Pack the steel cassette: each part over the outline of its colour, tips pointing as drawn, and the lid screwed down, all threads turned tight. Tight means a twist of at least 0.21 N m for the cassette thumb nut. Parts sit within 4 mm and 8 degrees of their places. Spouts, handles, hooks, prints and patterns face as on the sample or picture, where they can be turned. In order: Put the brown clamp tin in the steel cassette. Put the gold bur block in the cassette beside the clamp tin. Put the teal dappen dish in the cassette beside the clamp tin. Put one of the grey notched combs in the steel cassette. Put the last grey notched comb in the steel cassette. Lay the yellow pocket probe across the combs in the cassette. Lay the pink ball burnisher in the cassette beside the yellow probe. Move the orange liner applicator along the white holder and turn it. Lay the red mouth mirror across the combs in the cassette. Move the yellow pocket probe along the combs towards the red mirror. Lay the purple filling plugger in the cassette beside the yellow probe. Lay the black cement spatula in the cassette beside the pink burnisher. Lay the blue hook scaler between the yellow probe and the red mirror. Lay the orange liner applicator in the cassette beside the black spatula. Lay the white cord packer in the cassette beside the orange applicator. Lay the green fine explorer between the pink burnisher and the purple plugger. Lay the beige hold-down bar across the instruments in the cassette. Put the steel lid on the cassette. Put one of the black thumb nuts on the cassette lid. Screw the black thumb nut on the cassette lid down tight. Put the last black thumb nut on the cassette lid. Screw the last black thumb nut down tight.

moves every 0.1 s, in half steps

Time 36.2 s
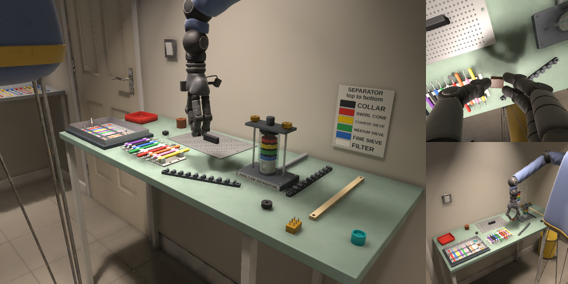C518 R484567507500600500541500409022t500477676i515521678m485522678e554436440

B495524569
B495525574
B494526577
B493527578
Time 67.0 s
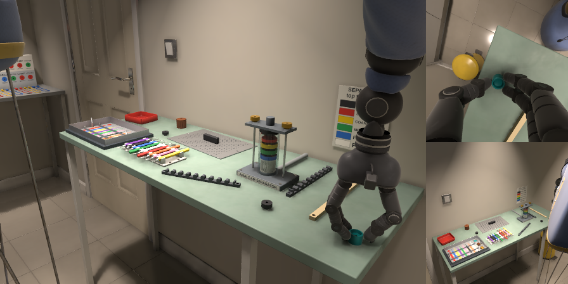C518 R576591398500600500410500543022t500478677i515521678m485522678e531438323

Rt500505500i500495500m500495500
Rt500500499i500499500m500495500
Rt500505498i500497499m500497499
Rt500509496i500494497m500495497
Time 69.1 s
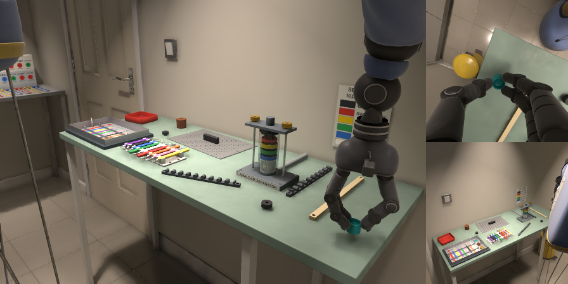C518 R574584400500600500409500542017t500480676i515520678m485519678e529436320

R455432551e505486506
R444426564498496498500e509488511
R439426571498494498500e514490519
R432438580498494498500e524494534
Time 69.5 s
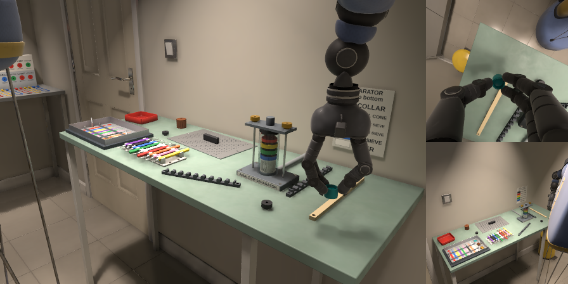C518 R564569412503600500408503539017t500480676i515520678m485519678e529433321

R425456586498494498500e534500551
R421474593498494498500e543500568
R421486593498494500500e546504578
R419496593498494500500e550504589
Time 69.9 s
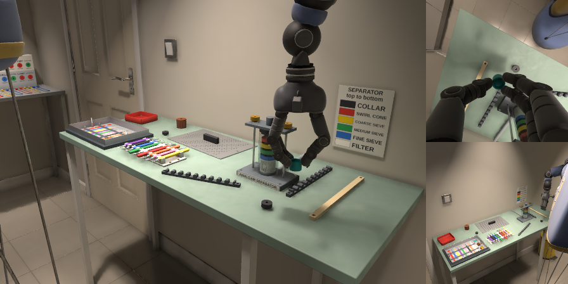C518 R550563428505600499407505536017t500480676i515520678m485519678e537433333

R419498593500494498500e549500597
R419498591500494498500e545502606
R419496591500494498500e543502616
R419498591498494498500e542502628
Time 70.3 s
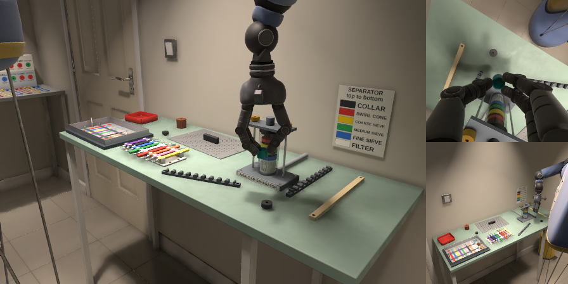C518 R531563451507600498405507531017t500480676i515520678m485519678e548433357

R419498591498494498500
R419498591500494498500
R419498589500494498500
R419496587500494498500
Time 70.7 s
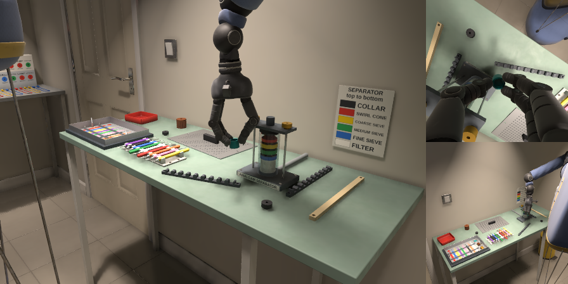C518 R514563471509600497404510527017t500480676i515520678m485519678e555432389

R419496587500492498500
R419496589500492498500
R421498589500494498500e484492653
R421498589500494498500e477492647
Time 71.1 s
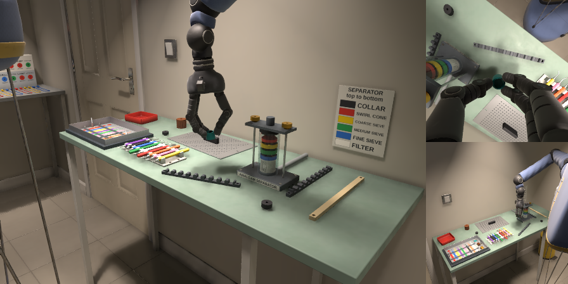C518 R499563488511599497403511522017t500480676i515520678m485519678e554431423

R419496591500494498500
R419498587500494498500
R419496589500494496500
R419496589500494496500
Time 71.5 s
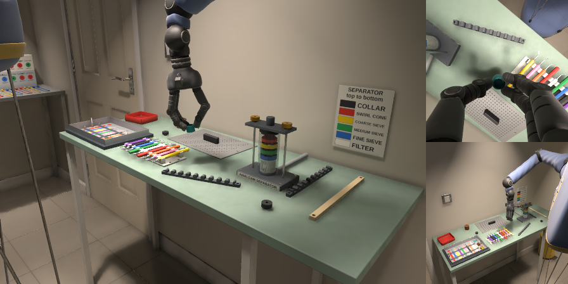C518 R480563510514599497403514517017t500480676i515520678m485519678e545431455

R419496589502494498500e438500621
R421498589502492498500e439498611
R421498589502492498500e431502608
R421498587500494496500
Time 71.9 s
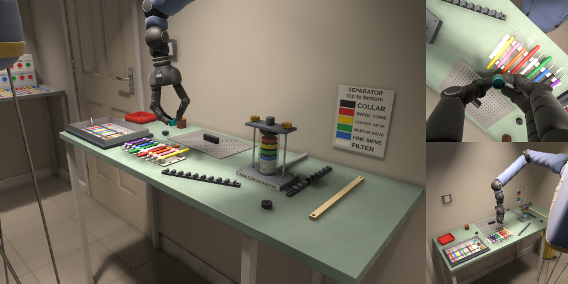C518 R463564530516599498402516512017t500480676i515520678m485519678e531431481

R421494589502494496500
R419496589502494498500
R419498589502494498500e417504587
R421504589500494496500
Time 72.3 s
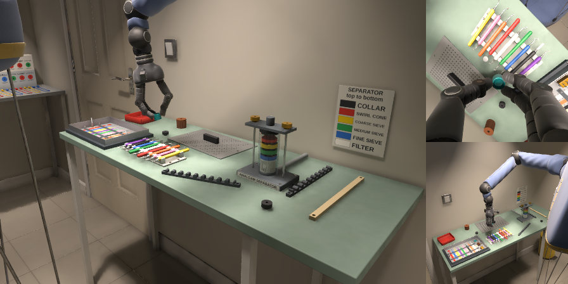C518 R447563550519598498402519508017t500480676i515520678m485519678e513432502

R421512589502494496500
R423526585502494498500
R426534582502492498500e406522566
R433542573502494498500e397504567
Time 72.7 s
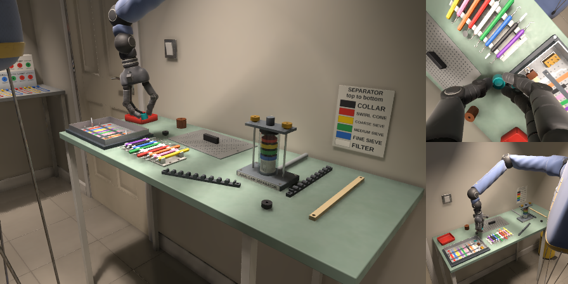C518 R430569569521598498402521503017t500480676i515520678m485519678e493435519

R441544565504494498500e405504556
R457534547502496498500
R475520527
R489506511
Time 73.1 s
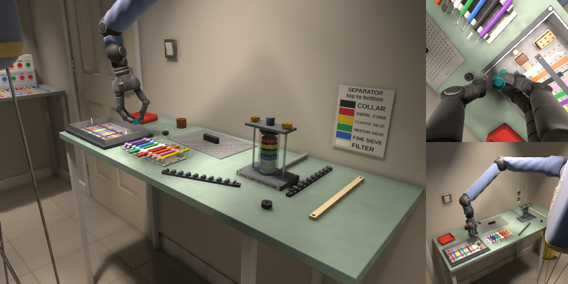C518 R421576580523597499403523501017t500480676i515520678m485519678e477437528

hold
R498498498
R496496498502500500500
hold
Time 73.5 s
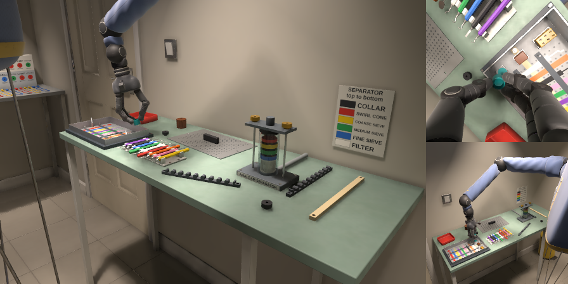C518 R420577581522597500403522501017t500480676i515520678m485519678e477437528

R498500498
R500512498
R500524496
R500532496
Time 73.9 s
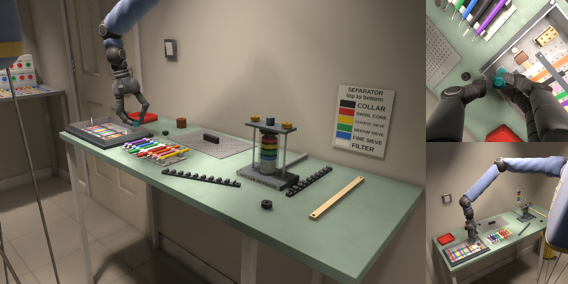C518 R420580581522597500403522501017t500480676i515520678m485519678e476439528

R500536496502498500500
R500530496
R498520496
R498514498
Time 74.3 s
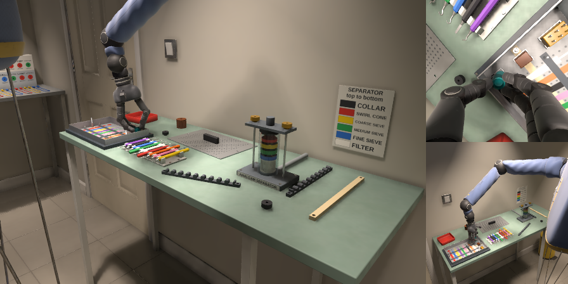C518 R421586580522597501403522501017t500480676i515520678m485519678e475444528

R498512496
R498506498
R498500498
R496498498
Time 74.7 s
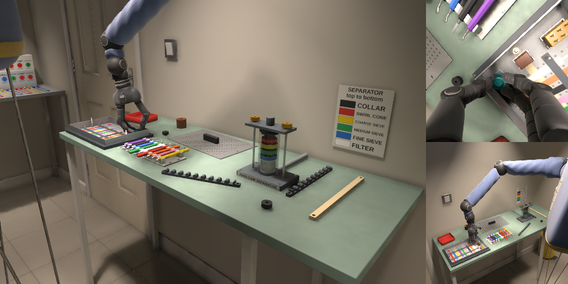C518 R421589580522597501403522500017t500480676i515520678m485519677e475445528

R492500499
R490500499
R488500499
hold
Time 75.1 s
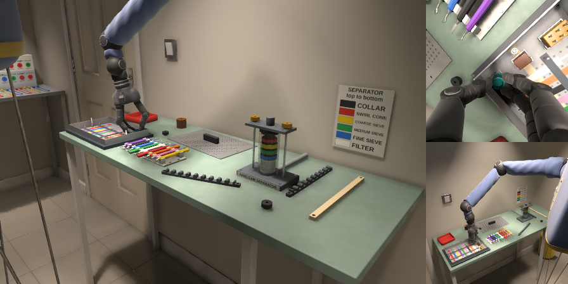C518 R420589580523597501403523501017t500480676i515519678m485518677e474446528

R492502501500500500500
R494502501
hold
hold
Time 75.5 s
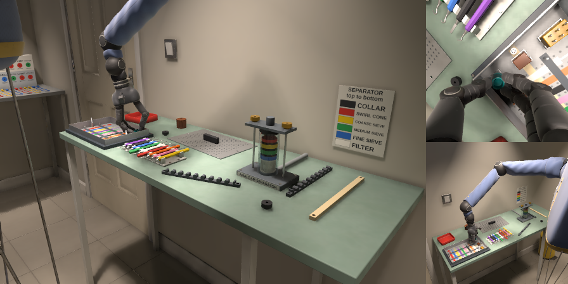C518 R420589580523597501403523501017t500479676i515519677m485518677e474446528

Rt500506498i500496498m500497499
Rt500501500i500500501m500500501
Rt500499500i500502500m500502500
Rt500498500i500503500m500503500
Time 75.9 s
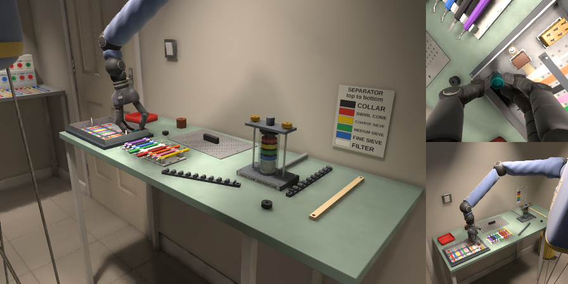C518 R419590580523597501403523500021t500476677i515520678m485519677e473446528

R498498498t500497500i500504500m500505500
Rt500498499m500504500
Rt500498499i500504500
Ri500504500
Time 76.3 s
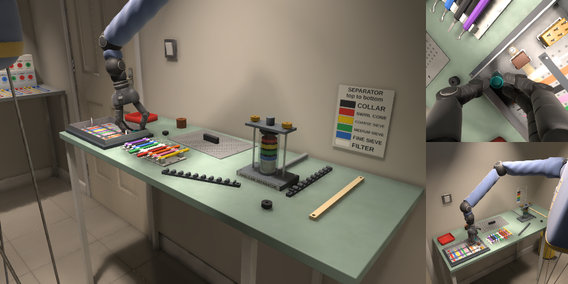C518 R419590580523597501403523500027t500473676i515522677m485523677e474446528

R498492498i500504500e492494505
R494482499i500504501e494488505
R494468499i500502501
R496456496m500501500
